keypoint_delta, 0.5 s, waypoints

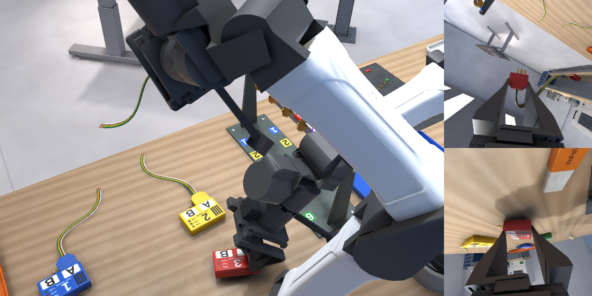R 51 727 472, -59 80 -11, 14 -4 -99, 50. L -52 373 508, -34 50 80, -80 29 -52, 34. Camera 757, 0 70 72, 100 1 0

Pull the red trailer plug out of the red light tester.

R499500500497499517502498481 L499500500510497505494503495
